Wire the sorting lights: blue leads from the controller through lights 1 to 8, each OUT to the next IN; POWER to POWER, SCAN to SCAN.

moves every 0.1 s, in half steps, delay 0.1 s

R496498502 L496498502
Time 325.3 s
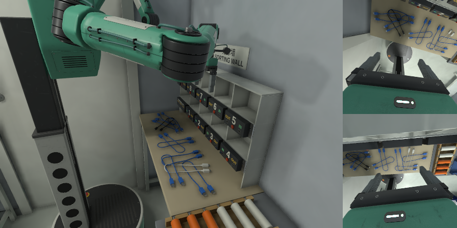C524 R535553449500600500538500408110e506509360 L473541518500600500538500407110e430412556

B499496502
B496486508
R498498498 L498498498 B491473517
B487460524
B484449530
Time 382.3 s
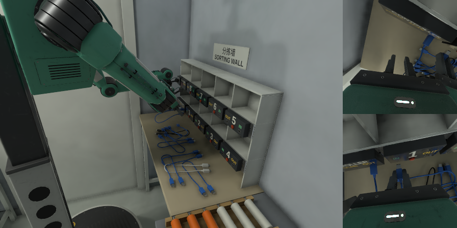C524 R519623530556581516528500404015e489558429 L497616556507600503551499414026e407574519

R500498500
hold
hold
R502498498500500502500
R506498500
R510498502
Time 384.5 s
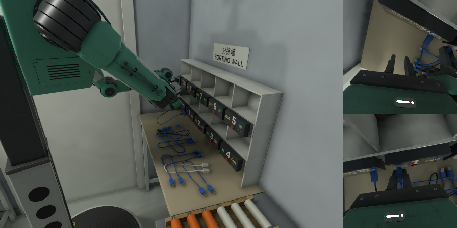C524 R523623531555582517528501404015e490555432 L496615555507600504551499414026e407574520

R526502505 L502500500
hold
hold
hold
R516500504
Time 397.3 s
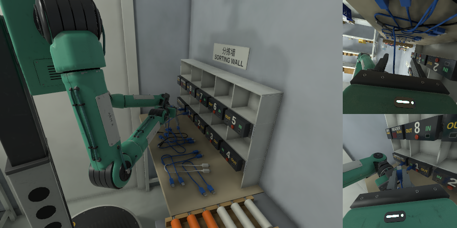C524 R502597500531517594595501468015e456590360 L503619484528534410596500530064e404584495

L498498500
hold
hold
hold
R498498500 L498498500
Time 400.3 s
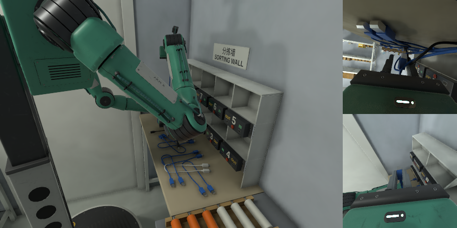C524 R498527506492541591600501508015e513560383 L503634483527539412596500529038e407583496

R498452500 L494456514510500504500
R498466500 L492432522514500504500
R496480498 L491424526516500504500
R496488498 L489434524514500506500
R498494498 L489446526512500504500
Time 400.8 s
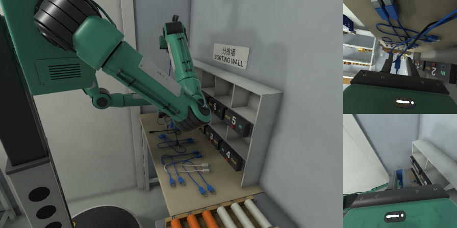C524 R498519507492541591600501508015e516556386 L502619488525550417596500529038e402584498

L491456526512500504500
R498498500 L493466524510500504500
L494474518506500502500
L494486510
R498498498 L496492504502500500500
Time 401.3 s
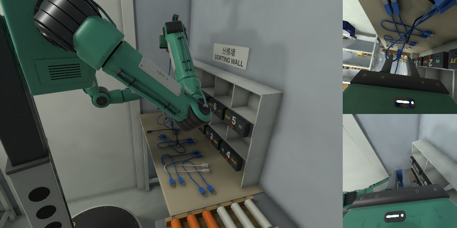C524 R498519507492541591600501508015e516556387 L500612494524557421596500530038e400584502

hold
hold
L498498500
hold
hold
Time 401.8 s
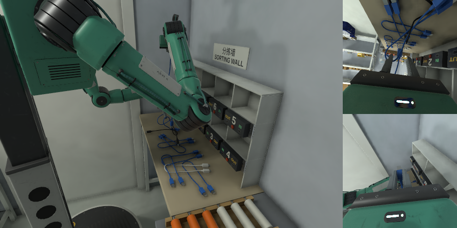C524 R498519507492541591600501508015e516556387 L500611494524557422595500530038e400583502

hold
hold
hold
hold
hold
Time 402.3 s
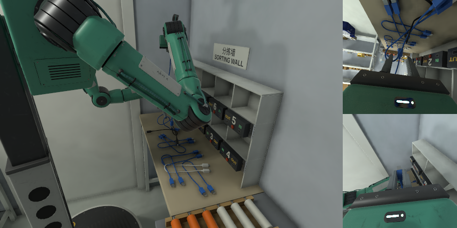C524 R498519507492541591600501508015e516556387 L500611494524557422595500530038e400583502

hold
hold
hold
hold
R498486498 L498486498
R498472498 L500472498
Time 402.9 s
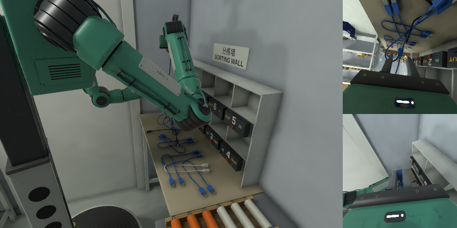C524 R498519507492541591600501508015e517555387 L500611494524557422595500530038e400584502

R496456498 L500456500
R496446500 L502448500
R498452500 L500452500
R498466500 L500466500
R498480498 L500480500
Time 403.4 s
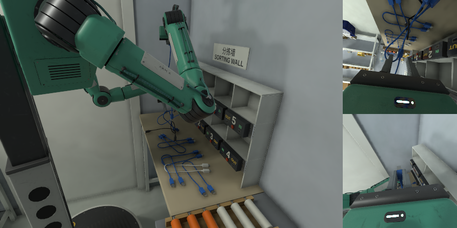C524 R498508507492542591600501508015e520549392 L501601494525557422595500530038e401583503

L500490498
R498496498 L498494498
hold
hold
hold
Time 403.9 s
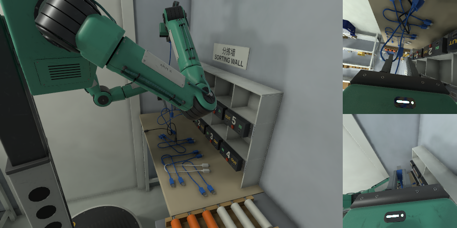C524 R498507507492541591600501508015e521548393 L501599494524557422595500530038e402583503

L498500498502498500500
L498502496504494500500
L498506494510486500500
L496510492514480500500
L496514490516476500500
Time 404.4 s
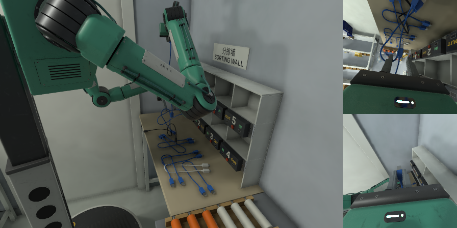C524 R499507507492541591600501508015e521548393 L501600494530561426593498536038e398585501

L498514490516476500500
L504514486512482500500
L508516480506490500500
L510516478
L510514482
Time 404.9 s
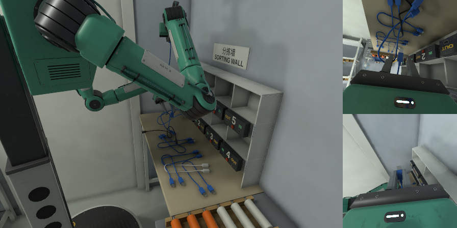C524 R498507507492541591600501508015e521548392 L502604490540568438587494550038e393587495

L506506490
hold
hold
L496498498502500500462
hold
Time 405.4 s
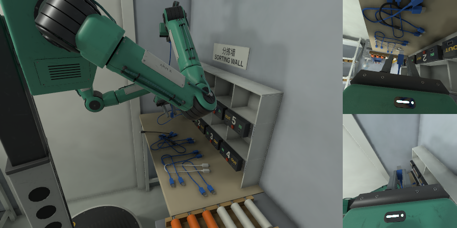C524 R498507507492541591600501508015e521548393 L503606488540568438587494550038e394587494

hold
hold
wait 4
R502510494500504500500 L498500502502504502500
R510526486498506500500 L496500506504510504500
R519550474496510500500 L496498512508520506500
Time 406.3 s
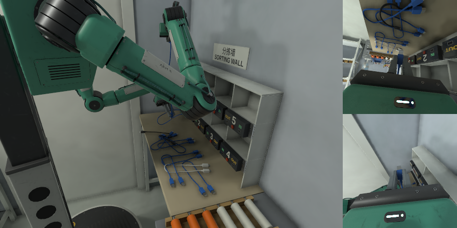C524 R499508506494542591600501506015e520550390 L503606489538569438588494548015e395587496

R529572463492514500500e481538444 L494498518512526506500
R537588457492518500500 L494498522514532506500
R539592455492520500500 L493500524516534506500
R537592453490520500500 L493498524516534506500
R537594453490520500500 L493498524518534506500
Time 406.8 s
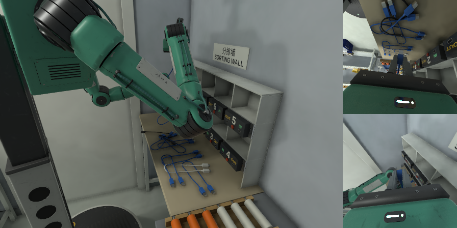C524 R508529496506547588600501492015e514560373 L502606494519578440597495523015e403581507

R537592455490520500500 L493498524518534504500
R537592457492520500500 L493498524518534502500
R535586459492520500500 L494500522520534502500
R533584461492520502500 L496500520520534500500e525466547
R531578465492518502500 L496502518522532498500e519462554
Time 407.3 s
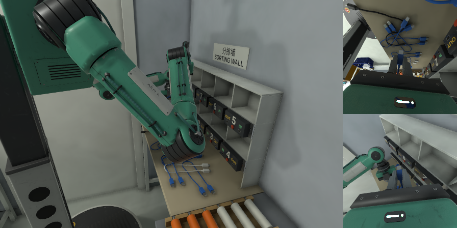C524 R518553485521554581597501474015e505567357 L501606500499588452600496491015e410574517

R527572471492518502500 L498502518522532498500e517468542
R520562478492520502500 L500504514524530495500
R514550484494518502500 L504506510524528493500
R508542490494518502500 L508508506526528489500
R502538496494520502500 L510510504526526489500
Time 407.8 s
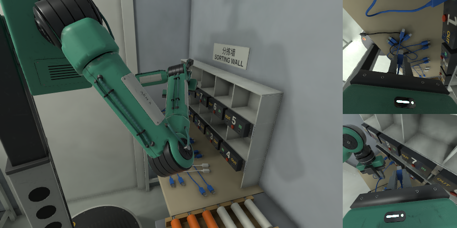C524 R525570479532560573591501459015e497572353 L502608504492596473593497463015e414568524

R498540498494520502500 L510510502528526487500
R500542500494522502500 L512510504526526487500
R500546498494522502500 L512510504524528485500
R500546500494522502500 L512510504522528486500
R500550498494524504500 L512512504522528484500
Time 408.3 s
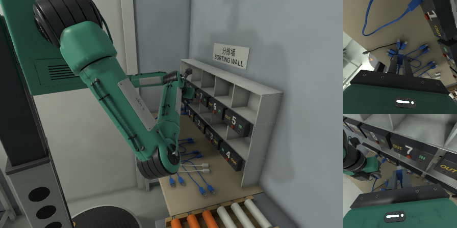C524 R526582478544564563581501442015e488579358 L505611504500600497581498441015e414566526

R500550498494524504500 L512512502522528482500
R500550498496524504500 L514512502520528482500
R500548500496522504500 L514512504520528480500
R500546500496522504500 L516512504518526480500e482506502
R500544498496520504500 L516512504518528478500
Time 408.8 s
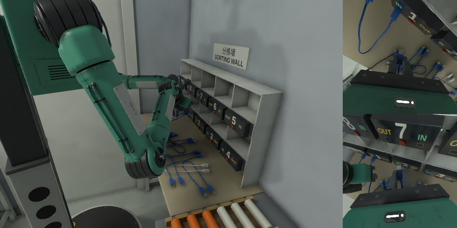C524 R526595479553569550568501426015e479584364 L509615505519597513563499422015e411567528

R498542498496520504500 L518512504516528478500
R498538498496518502500 L520514504515528476500
R496534500498516502500 L522514502513528476500
R496536500498516502500 L524514503511528476500
R498540500498518502500 L530514505510526478500
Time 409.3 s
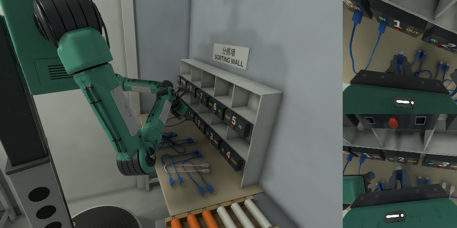C524 R526606479558572538554501416015e471587369 L515619506542589519541499409015e405567531

R502544500498518502500 L534514505508522480500
R504538500500516504500 L532510507504514486500
R504528500500512502500 L526504507
R502516498 L518500506
R500506498500502500500
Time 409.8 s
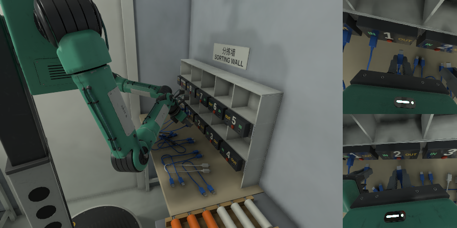C524 R527616479561574529542501409015e467588374 L523622508555582516529499404015e406567531

L502498498
R498498498
hold
hold
hold
R500498500500502500500 L504498498500500502500
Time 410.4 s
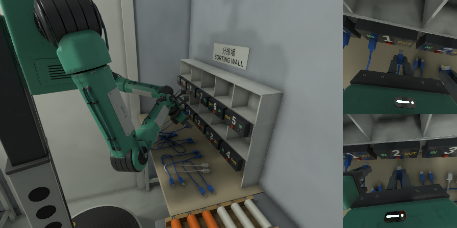C524 R527617479561574529542501409015e467588374 L524622508555582516529499404015e406567531

L512498498
R498498498500500500500 L514498500
L514500502
R498498498 L512498502
L512498502
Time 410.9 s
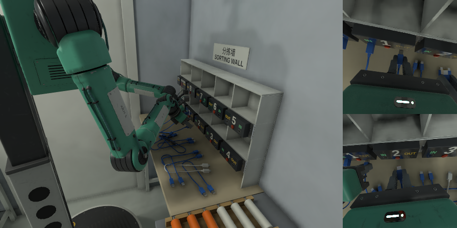C524 R527617479561574529541501409015e467588374 L528622508554583516529499404015e410566529

L512498504
L512496504
hold
hold
hold
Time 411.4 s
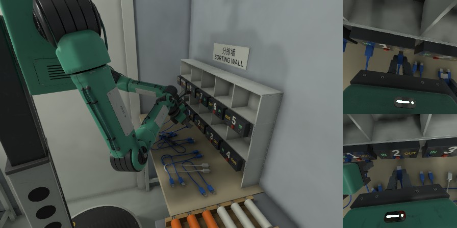C524 R527617479561574529542501409015e467588374 L529622509554583515529499404015e411566529

L514496504
L520498508
L522498508
L526500509502500498500
hold
hold
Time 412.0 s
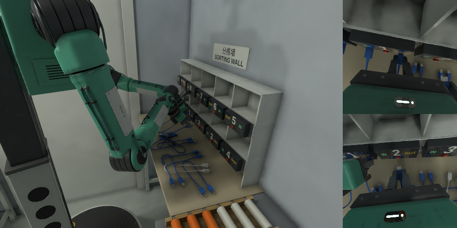C524 R527616479561574529542501409015e467588374 L531622509553583515529499404015e414565528

hold
hold
L512498504e508494504
L506498502
L500496500
L496496498
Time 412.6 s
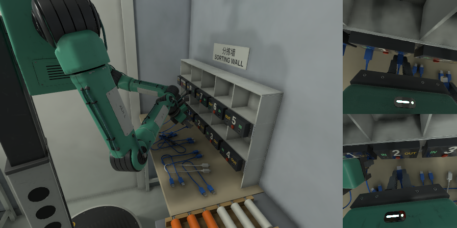C524 R527617479561574529541501409015e467588374 L531622509553583516529500404015e414565529

L496496498
L496496498
hold
hold
L496496498500500500511
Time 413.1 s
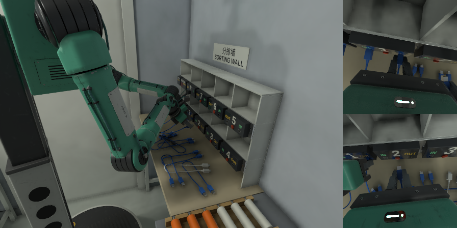C524 R527617479561574529541501409015e467588374 L531622509554583516529500404015e413565529

hold
hold
hold
L498496498
R496500508 L496484498
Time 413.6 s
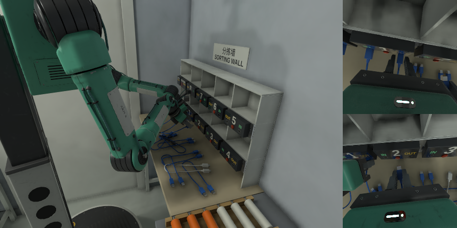C524 R527617479561574529542501409015e467588374 L530622509554583516529500404026e413565529

R492502516500502500500 L492470498500498500500
R490502520 L484460498498492506500
R490502518500502502500 L476460499496486512500
R492500512e506496516 L470464499492480518500
R494500506 L466472499490474522500
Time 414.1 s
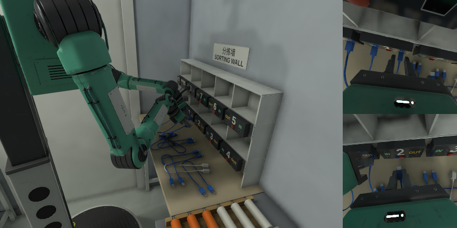C524 R526618483561574528540502408015e466588379 L527614509548586517535499406026e413564531

R496500502 L466476499489472524500
R496500504 L464478499489472526500
R496500504 L462478499487472524500
R494500504498500500500 L462478499484472522500
R492502506498502500500 L460480499482472522500
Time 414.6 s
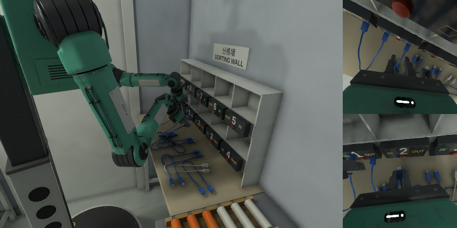C524 R525618484561575528540502408015e466588380 L518608509523596516557499418026e416563529

R492502510500504500500 L458480499481474524500
R490504522502512500500 L456482499479478524500e504496504
R491506534500518500500 L456484501477482525500
R505506536500518500500 L464484505476484523500
R523506528498510502500 L478486506476484521500
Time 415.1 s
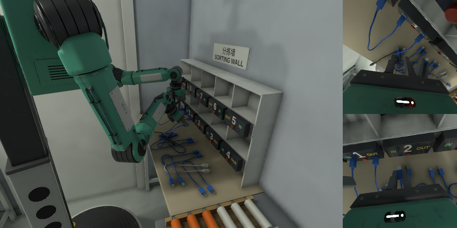C524 R523620490563575522531501405015e463587390 L507604510500600499573500432026e417562529

R526504515500504502500 L488490504482488514500
R520502506 L494494500490494510500
R510500500 L496496498496498504500
R504498498 L496496498498498502500
hold
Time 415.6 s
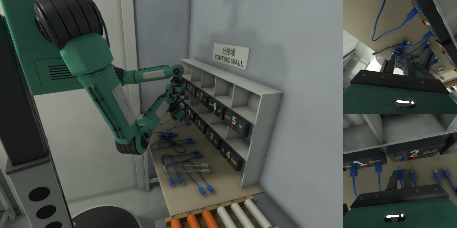C524 R528621494563576520528501404015e465586394 L505602511491599488578499437026e418562529

hold
hold
hold
hold
R506500498500502498500
R514502498
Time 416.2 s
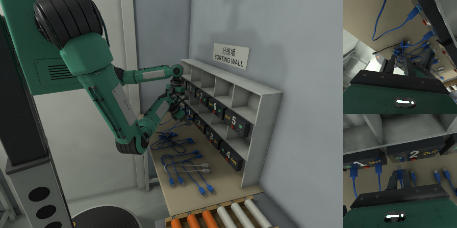C524 R529621494563575519528501404015e466586394 L505603511490599487578500438026e418562529

R516500500
R516498502498502500500
R514498502
R514498504500500500500
R512500504
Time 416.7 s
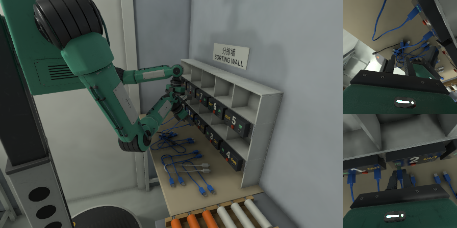C524 R533622494563575518527500404015e468585396 L505603511490599487578500438026e418562529

R514498502
R512498502 L500498498
hold
hold
hold
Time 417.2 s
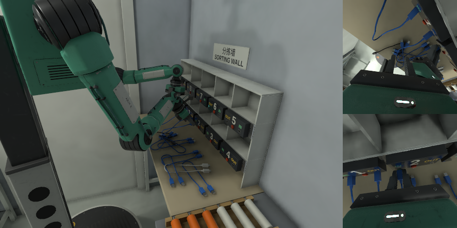C524 R534622495563576518527500404015e468584397 L504602511490599487578500438026e418562529

R512498502
R520500504
R526500505
R530500507
hold
R524502505
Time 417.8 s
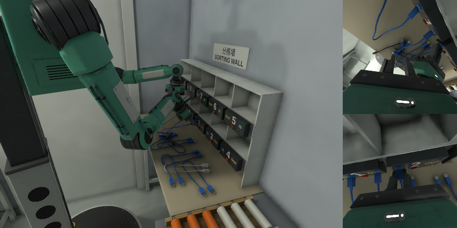C524 R536622495562576518527500404015e470584398 L504602511491599487578499438026e418562529

hold
hold
R516500504
R510500502
R502498498e504498496
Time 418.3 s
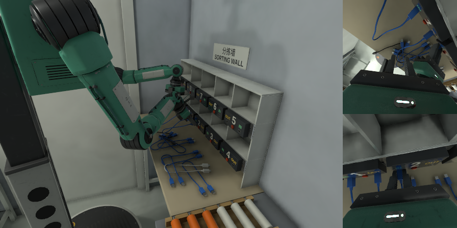C524 R536622495563576518527500404015e469584398 L505602511490599487578500438026e419562529

R496498496e502500494
R494498496
hold
hold
hold
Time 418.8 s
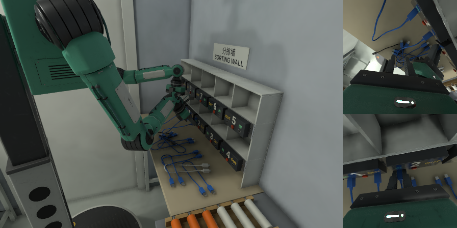C524 R536622495563575518527501404015e469584397 L505602511490599487578500438026e418562529

R494498496500500500511
hold
hold
hold
R500496500
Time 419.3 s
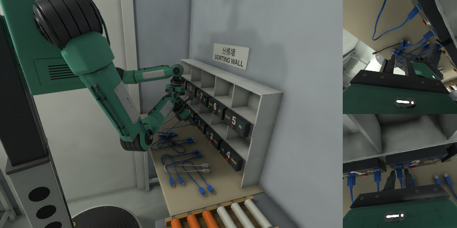C524 R535622495563575518527501404026e469584396 L504602511490599487578500438026e418562529

R498486500 L500498500498496502500
R490476494500500500491 L498498498494492504500
R470468483498500506500 L496500492488486508500
R447470469496498514500 L494502486484480510500e510494498
R425488454494496522500 L492506478482476512500e506492506
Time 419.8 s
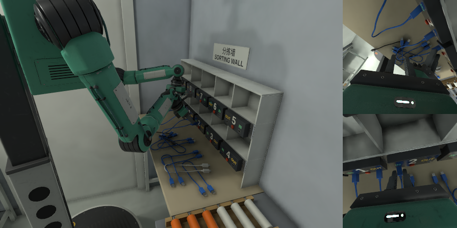C524 R529616492560578518528501404017e466586394 L504603510487597479584500446026e419562528

R409510442491496526500 L489510472482474510500e500494508
R401522436489496530500 L489514464482474508500e494502504
R399526436491496530500 L487514462480474508500e490510494
R399530436491496532500 L487516458480474508500
R397530436489494532500e455510461 L489518456480474506500
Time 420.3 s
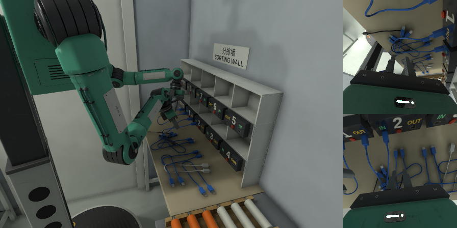C524 R504621476537592513532501405017e454590383 L502607501485590459594500467026e417564528

R399532440487494532500e457508463 L489518452480474504500
R401536442489496530500e457506467 L487520450478472504500
R419546454491496526500 L487518452480474504500
R439556465492496520500 L489518456482476502500
R468548483494498510500 L493512466486482500500
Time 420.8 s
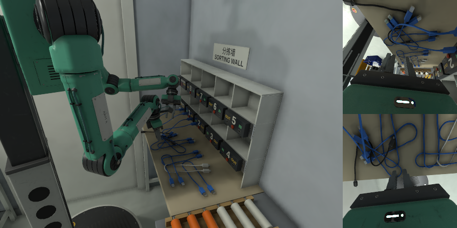C524 R482632464513599506536501407017e443591374 L499612490494581441599500490026e409572521

R488534494498500504500 L498506478490490500500
R498516500 L500502488494496500500
R500508498 L498500494498498500500
hold
L498498500
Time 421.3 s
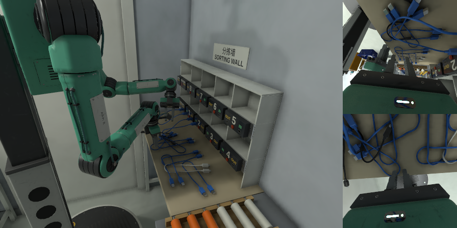C524 R481637463511599505536501407017e442592373 L498613487497577437600500495026e407574518

hold
hold
hold
R498502500500504500500
R498506500500508500500
R498512500500514500500 L498498498
